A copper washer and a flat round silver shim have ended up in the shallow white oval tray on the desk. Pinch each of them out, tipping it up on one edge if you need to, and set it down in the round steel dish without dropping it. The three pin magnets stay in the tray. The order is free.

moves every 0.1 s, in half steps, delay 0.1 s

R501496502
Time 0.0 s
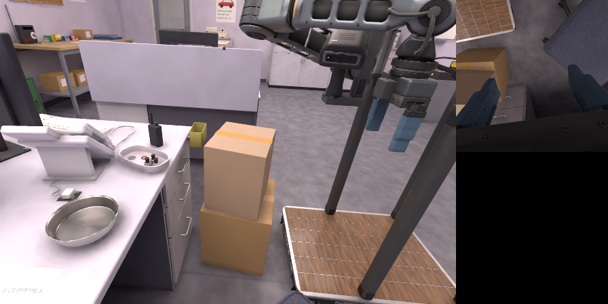C529 R586547362500600501492501400094e523489424

R492498506500494500500
R476502514501486502500
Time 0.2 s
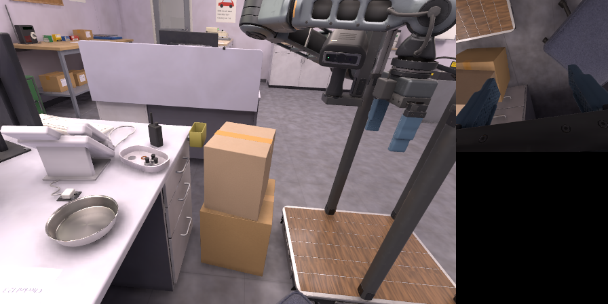C529 R586547362500600501492501400094e523489424

R454506525501474504500
R431510534502462506496
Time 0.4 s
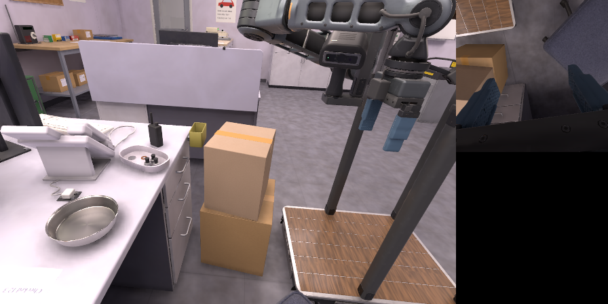C529 R583548364499600501499501400094e521490426

R414512541505452507500
R405514545506450508493e474524577
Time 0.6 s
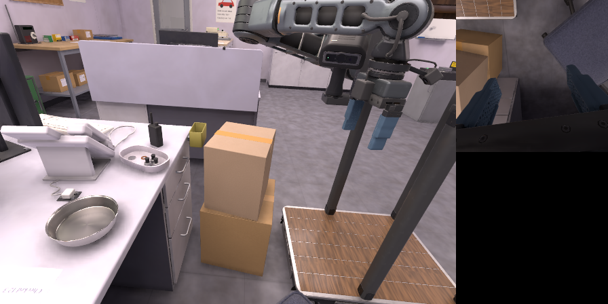C529 R574549367497600502515502401090e518493432

R403514546506450508500e477524579
R400514548507448507493e481524581
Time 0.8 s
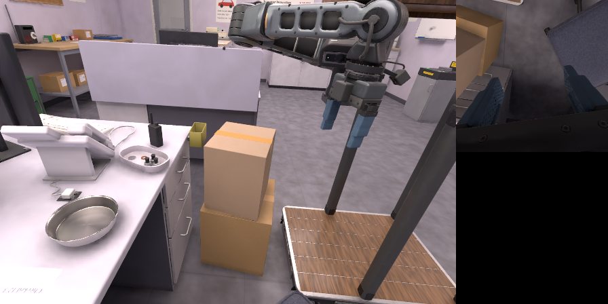C529 R564551372494600503532505405083e515496440

R401514547509448506500e485524579
R401514547509448506493e489522578
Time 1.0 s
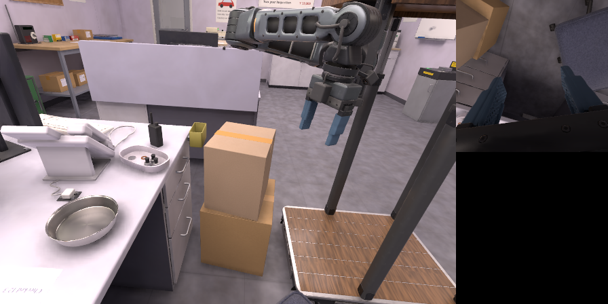C529 R553553377491600504550508414076e513498449

R401516547510448508500e492522576
R403516546510448508493e496520574
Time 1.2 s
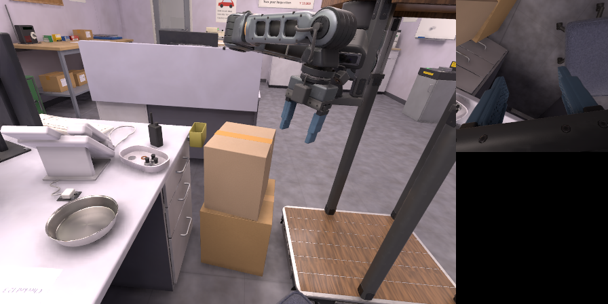C529 R543555382489599506565512425069e512501457

R401514547512448506500e503492571
R401512547511448505493e509474569
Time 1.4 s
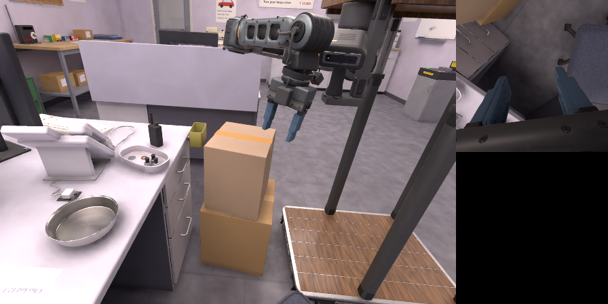C529 R532557386486599507578516439061e511503465

R400512546512450506500e509484562
R400514546513450505493e507500556
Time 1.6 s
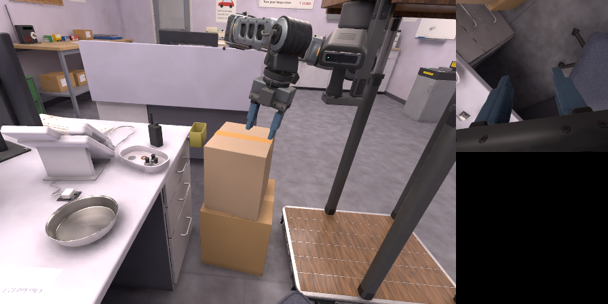C529 R521559391483598508587519455054e512501472

R403514546513448505500e507508549
R401514547515448504493e507510544
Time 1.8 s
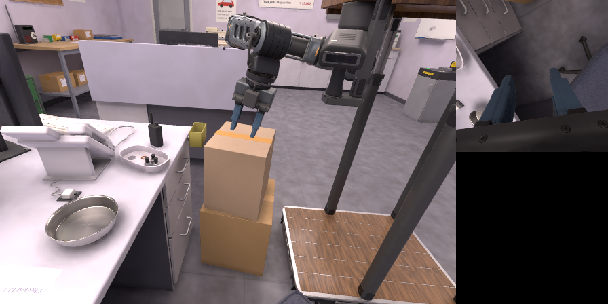C529 R511561396480598510594522473047e513501478

R401514547515450504500e507510541
R400514546515450504493e508504536
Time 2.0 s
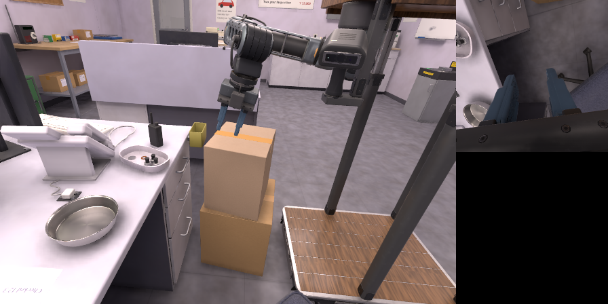C529 R500562401477597511597523492040e514502483

R402514544517450503500e507502531
R402512544517450503500e505504521
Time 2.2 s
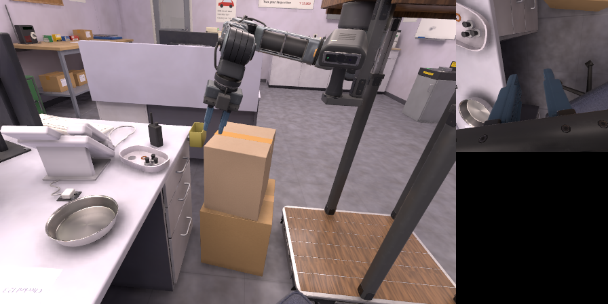C529 R489564406475596512596524511033e514502487

R403512546517450503500e505506521
R403514546518450502500e504504517
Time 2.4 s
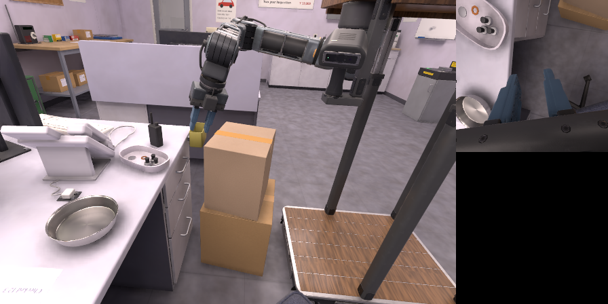C529 R479566411472595513593523529033e515503490

R402514544518450502500e502504510
R400514546521450502497e500508503
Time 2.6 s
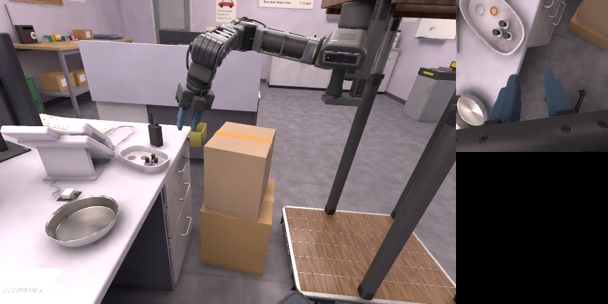C529 R468568415470594514586520547033e515503491

R400514546521450502497e498508497
R402516544520452501500e496508491
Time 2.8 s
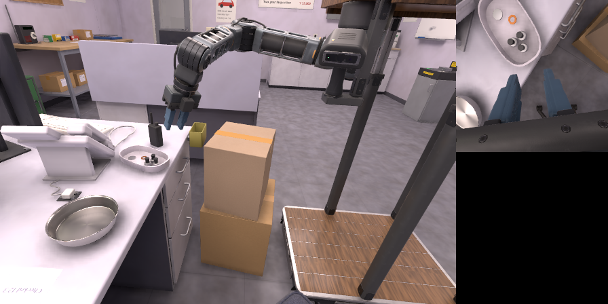C529 R458570421467593516576516563033e515504492

R407520541520452501500
R416526537523454501500
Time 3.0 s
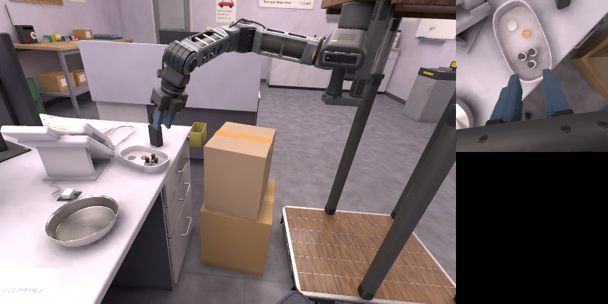C529 R447572425465592516564511576030e515504491

R435530529520460501500
R462532515513472501500
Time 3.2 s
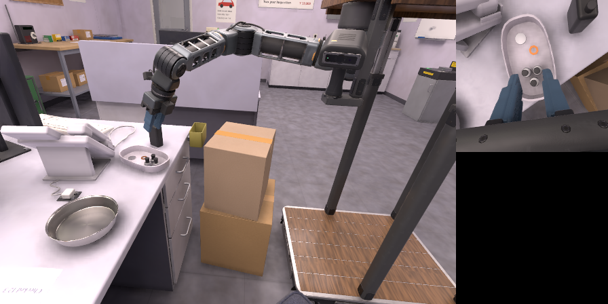C529 R438575429462591518550504586030e514507490

R483526507506484501500
R496510501503492500500
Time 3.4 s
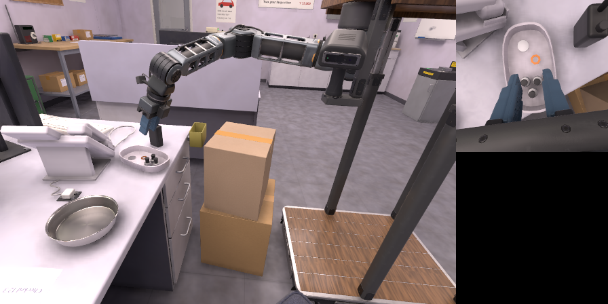C529 R435579431461590518543500590030e514509489

R502498499501498502500
R503496498
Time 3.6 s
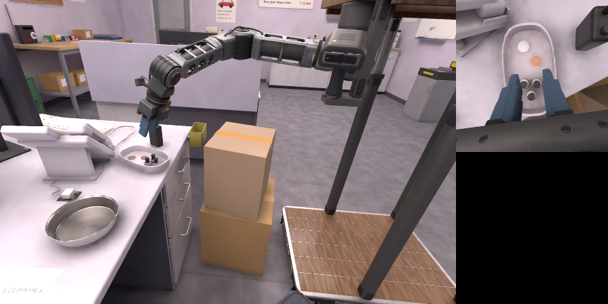C529 R434580431461590518541500591030e514510489

hold
R498504501
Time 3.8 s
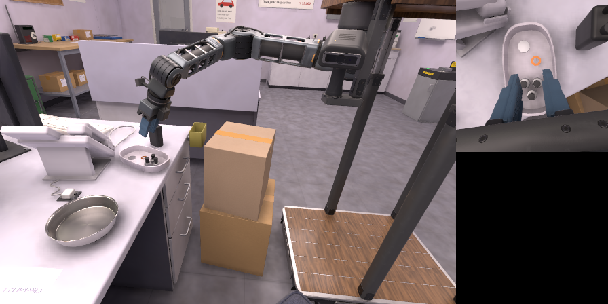C529 R435580431460590518541500591030e514510488

R493516505
R488532511500502500500e496516491
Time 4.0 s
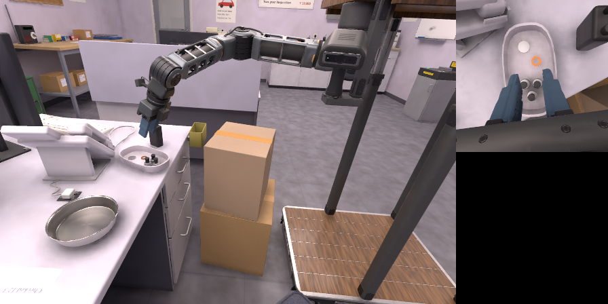C529 R434581431460590518541500591030e514510488

R483546514
R477558516500502500500
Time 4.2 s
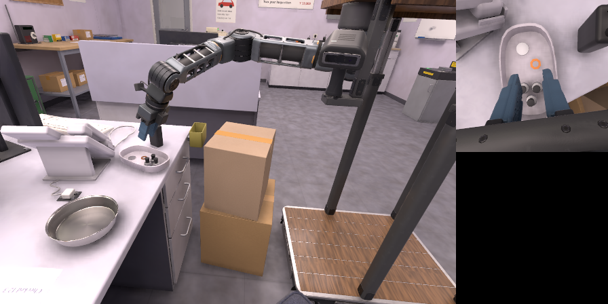C529 R432585432460590519542500591030e513512488

R475568520500504500500
R474568518
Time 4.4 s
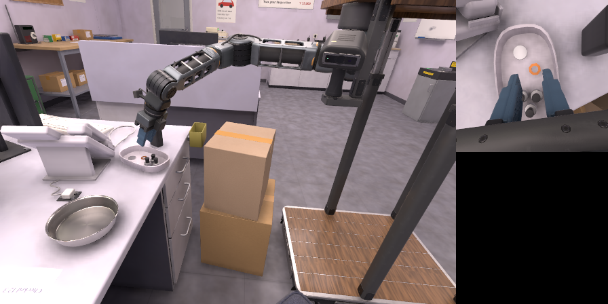C529 R430592434461590519543499590030e513516487

R477558516
R482544510
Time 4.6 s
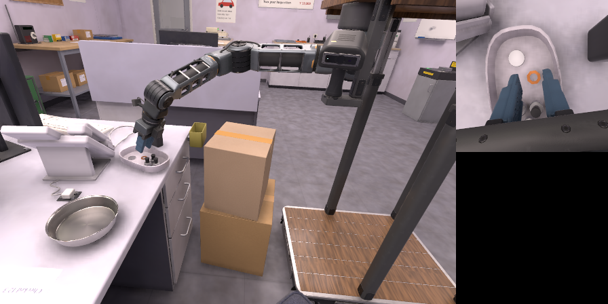C529 R427599436461590519544500590030e512522485

R489528505e498518487
R495520503e498512490
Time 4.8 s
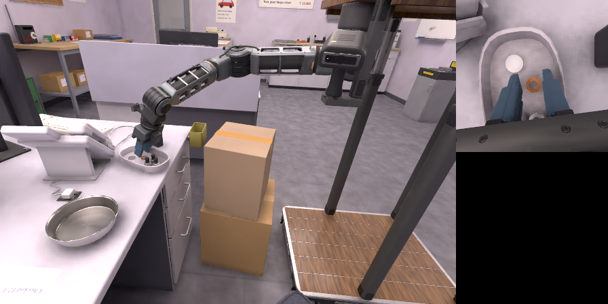C529 R425604437461590519544500590030e512526483

R500512503e498510494
R501508502e499508496
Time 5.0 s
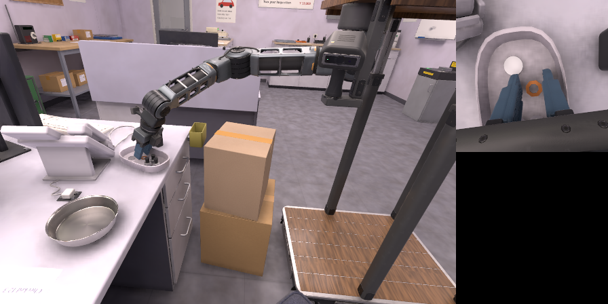C529 R424606437461590519544500590030e512527482

hold
hold
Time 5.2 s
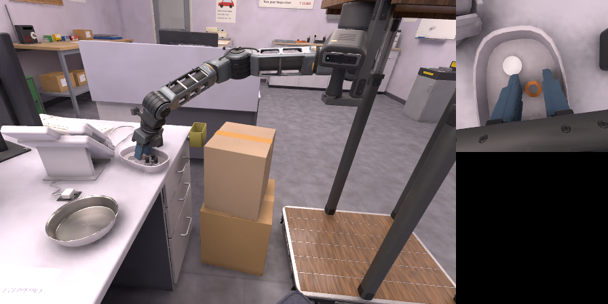C529 R424606437461590519544500590030e512527482

hold
R502502499498500501487
hold
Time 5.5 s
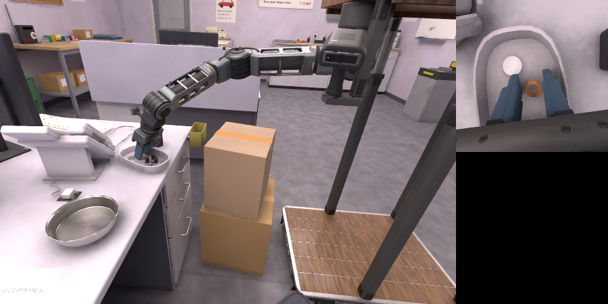C529 R424606437461590519544500590030e512527482

hold
hold
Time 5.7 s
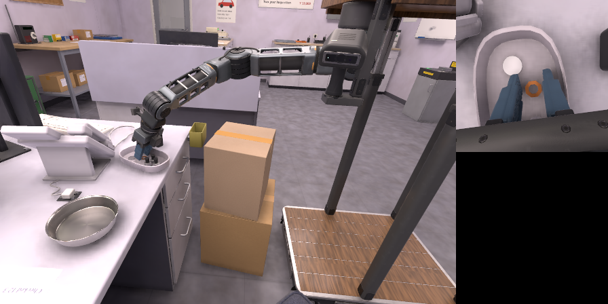C529 R424606437461590519544500590029e512527482

hold
hold
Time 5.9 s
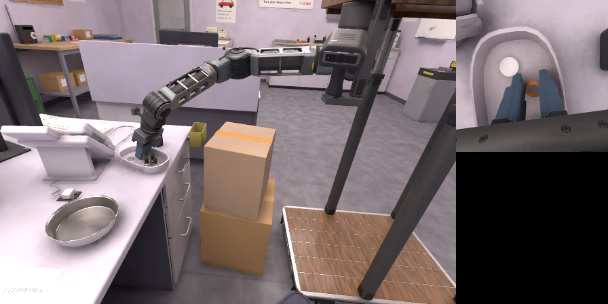C529 R424606437461590519544500590021e512527482

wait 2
R503486500500500500492
R503466498
R505438494
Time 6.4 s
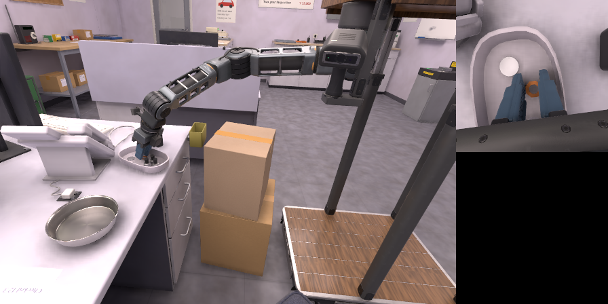C529 R424606437461590519544500590021e512527482

R509424484500498500500
R507434454500490500500e495464482
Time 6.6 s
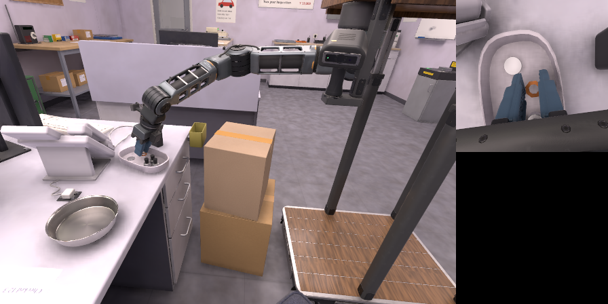C529 R425601436461590519543500590021e512524483

R503454420499482498500e492476457
R501474397497472500500e490492444
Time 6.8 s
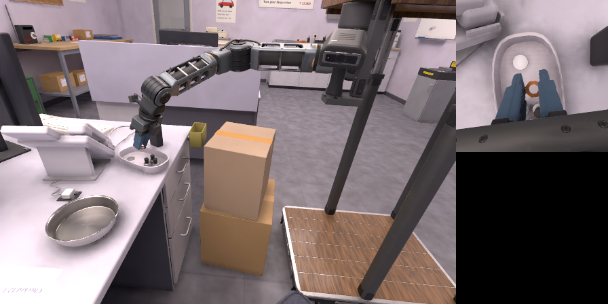C529 R425593432460590518541500591021e512520482

R499488391497466502500e493504444
R501498390497462502500e494510443
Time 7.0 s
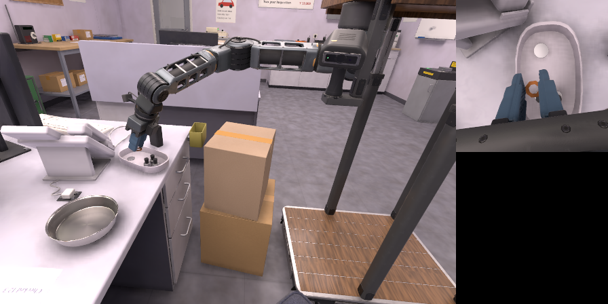C529 R425590422459590513532501595021e511518477

R500496388497460502500
R498494386498460504500
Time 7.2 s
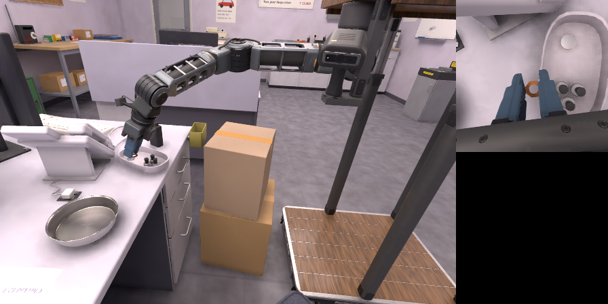C529 R425591410457590507519501598021e510519471

R500498388499460506500
R500496388499462508500
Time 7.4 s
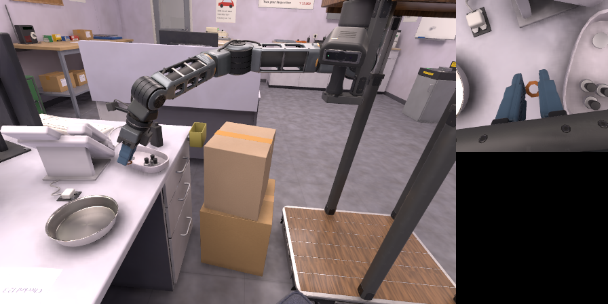C529 R425591398456590500504502600021e510521464

R500494388497462510500e504510429
R501496390497462510500
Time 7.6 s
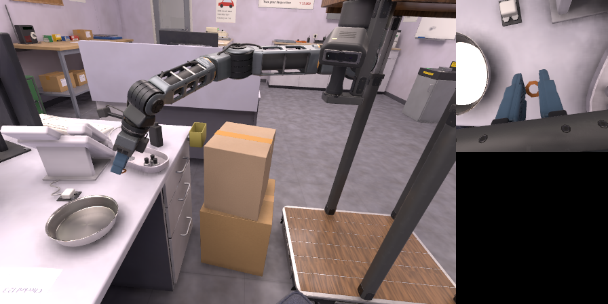C529 R425591386455589493490502599021e510523456

R497492392498462511500
R499496401498464511500
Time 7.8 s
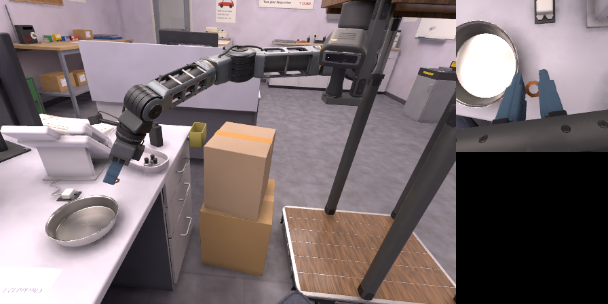C529 R424591374453587486476503597021e511524448

R501498411499464513500
R500506441500472510500
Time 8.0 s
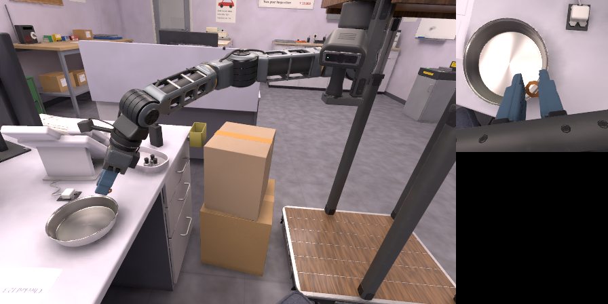C529 R424590363453586479463502593021e513526440

R500510466500482507500
R501508487
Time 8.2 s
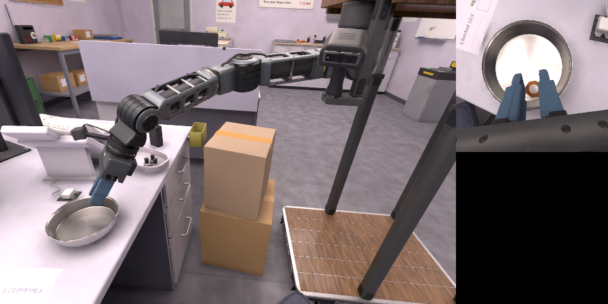C529 R424591356452584474453500588021e515529435

hold
R501496502498500501500
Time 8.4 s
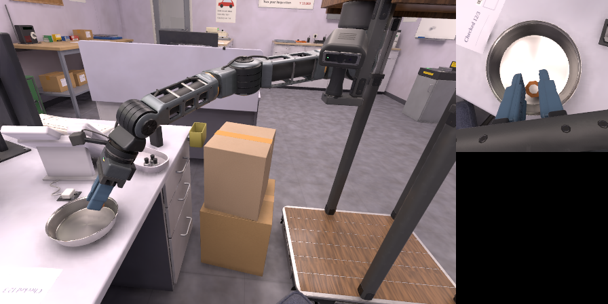C529 R424593354452583472450500587021e515530433

hold
hold
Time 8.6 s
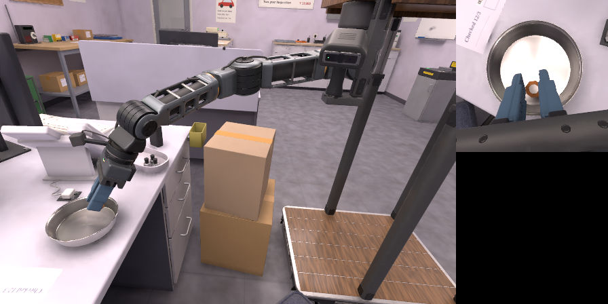C529 R424593354452583472450500586021e515530434

hold
hold
R504494502
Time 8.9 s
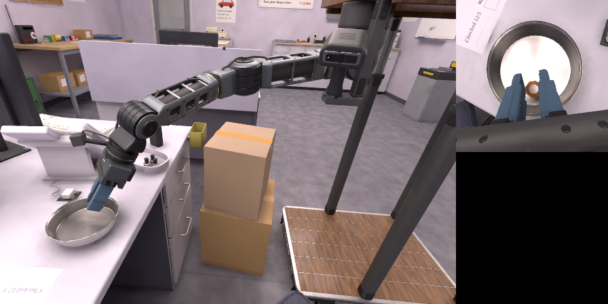C529 R424593354452583472450500586021e515530434

R503490505
hold
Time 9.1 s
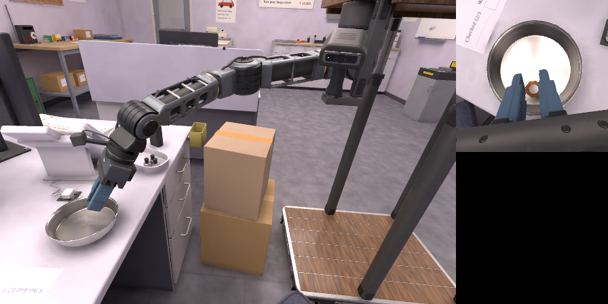C529 R424593354452583472450500587021e515530434

hold
hold
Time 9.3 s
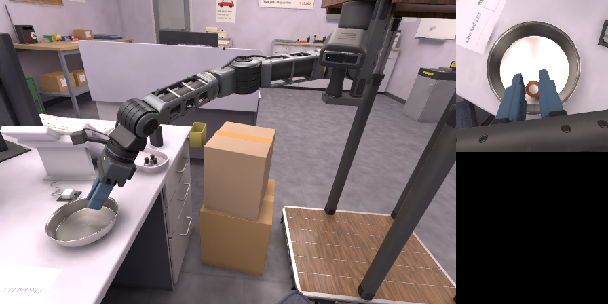C529 R424592354451583472450500587021e515530435

R500510500
R500524500
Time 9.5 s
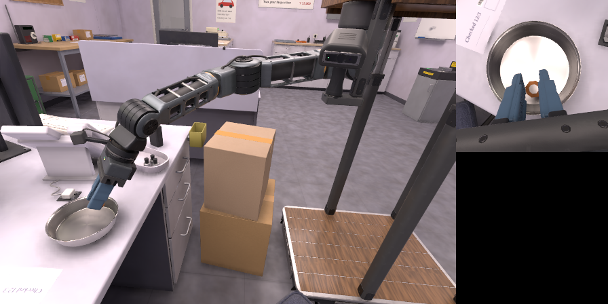C529 R424592354451583472450500587021e515530435

R499534498
R497534500
